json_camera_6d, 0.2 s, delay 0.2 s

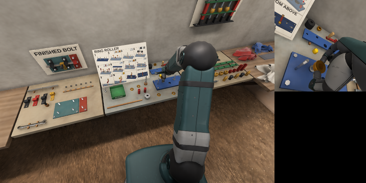R 200 -103 948, 0 63 78, 10 -78 62, 12, tips 18 28 106, 18 65 108, 6 44 63. Base. Head -7 51. Camera 771, 0 -63 -78
{"arm": {"position": [0.200, -0.103, 0.948], "rotation": [-0.995, -0.080, 0.060, 0.100, -0.775, 0.623], "gripper": 0.012, "thumb": [0.018, 0.028, 0.106], "index": [0.018, 0.065, 0.108], "middle": [0.006, 0.044, 0.063]}, "base": [0.000, 0.000, 0.000], "head": [-0.122, 0.895]}

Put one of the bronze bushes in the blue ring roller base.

{"arm": {"position": [0.274, -0.096, 0.998], "rotation": [-0.979, -0.158, 0.131, 0.205, -0.766, 0.609], "gripper": 0.000, "thumb": [0.018, 0.032, 0.105], "index": [0.019, 0.059, 0.105], "middle": [0.006, 0.045, 0.063]}, "base": [0.000, 0.000, 0.000], "head": [-0.122, 0.895]}
